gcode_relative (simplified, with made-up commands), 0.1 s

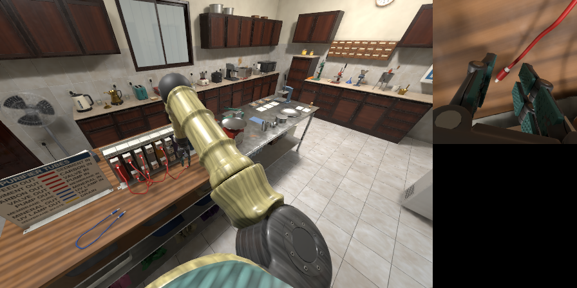R 762 -577 78, 0 0 -100, 74 68 0, 35. Base. Head -54 36. Camera 102 -71 845, 48 -65 -59, -81 -59 0

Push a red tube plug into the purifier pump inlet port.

G91 G1 X1.1 Y0.8 Z-12.2 A-0.2 B-0.1 C-1.7 S35.5
